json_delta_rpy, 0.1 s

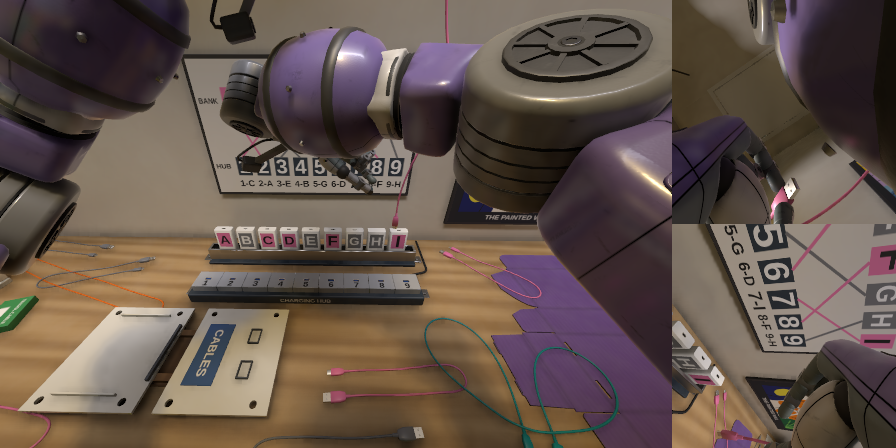R 603 -59 270, -19 -73 -66, 96 -28 3, 14, tips 15 26 124, 15 67 125, 6 43 75, -10 40 66. L 540 -92 530, 79 -61 -5, 61 79 0, 4, tips 17 -34 107, 18 -60 107, 6 -45 63, -10 -43 56. Base. Head 0 33. Camera 200 0 441, 84 0 -54, 0 -100 0

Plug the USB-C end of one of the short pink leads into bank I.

{"left": {"grip": 0.00}}
